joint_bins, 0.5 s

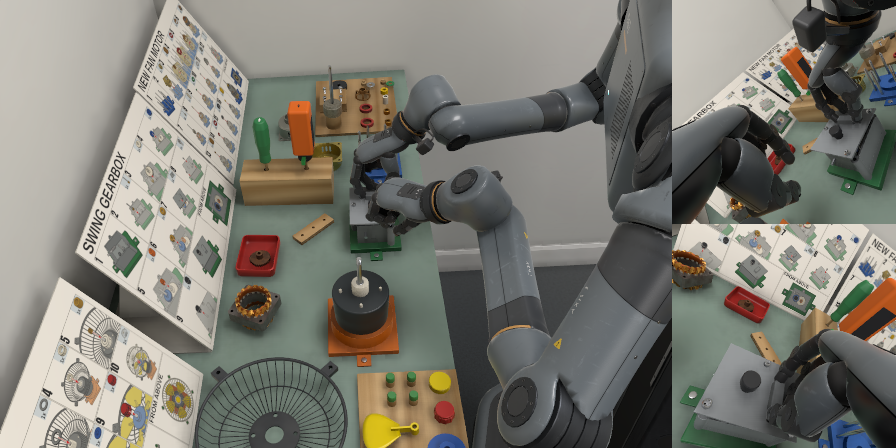R joints -1 25 -33 117 3 -69 41, 494 -129 91, -1 10 -99, 100 4 -1, 11, tips 17 28 123, 26 69 125, 6 42 119, -14 43 57. L joints 21 49 -72 129 -19 -62 75, 435 13 152, 29 -12 -95, -88 35 -31, 9, tips 17 -29 123, 25 -64 125, 6 -44 75, -13 -40 67. Torso joints 772. Base. Camera 275 794 933, 22 -68 -70, -96 -26 -6

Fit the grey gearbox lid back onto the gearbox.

129 130 126 126 127 130 124 0 128 128 128 128 128 128 128 128 128 128 128 128 128 128 128 128 128 128 128 23 128 128 128 128 128 128 128 128 128 128 128 128 128 128 128 128
